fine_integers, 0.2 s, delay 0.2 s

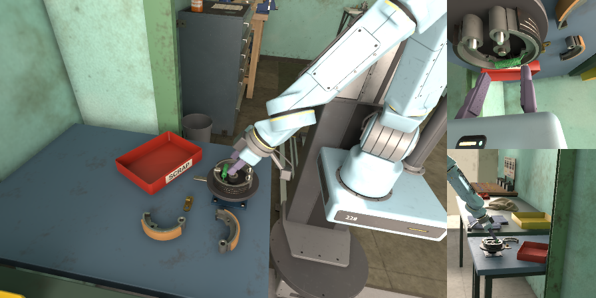R 261 -401 879, 2 -52 -85, 100 2 1, 48. Camera 703 -364 1273, -79 -11 -61, -18 98 6
26096,-40119,87904,18934,19244,-5233,4839

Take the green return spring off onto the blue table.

25994,-41141,86033,18964,19313,-5288,4839
